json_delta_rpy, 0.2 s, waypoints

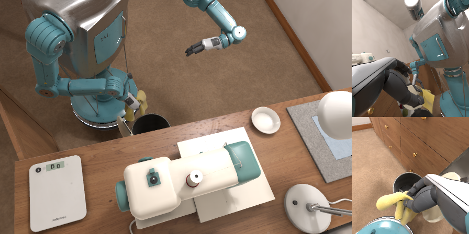R 329 -83 580, -25 49 -84, 86 -28 -43, 2, tips 16 40 123, 21 57 125, 4 57 124. L 494 190 807, -59 -32 -74, 25 80 -54, 70, tips 15 -4 124, 21 -89 125, 4 -89 125. Camera 722 -556 1653, -13 42 -90, 87 48 10

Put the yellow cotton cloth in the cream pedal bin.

{"right": {"position": {"x": 49.6, "y": -6.7, "z": -20.0}, "rotation": {"roll": -8.2, "pitch": -3.8, "yaw": -0.2}, "grip": 0.00, "thumb": {"thumb_x": 0.5, "thumb_y": 14.5, "thumb_z": -5.6}, "index": {"index_x": -0.6, "index_y": -11.4, "index_z": -4.5}, "middle": {"middle_x": 0.4, "middle_y": -2.3, "middle_z": -1.2}}, "left": {"position": {"x": 0.2, "y": -0.2, "z": 0.0}, "rotation": {"roll": -0.1, "pitch": 0.1, "yaw": 0.2}, "thumb": {"thumb_x": 0.0, "thumb_y": -0.3, "thumb_z": 0.2}, "index": {"index_x": 0.0, "index_y": 0.2, "index_z": 0.6}, "middle": {"middle_x": 0.0, "middle_y": -0.2, "middle_z": 0.0}}}
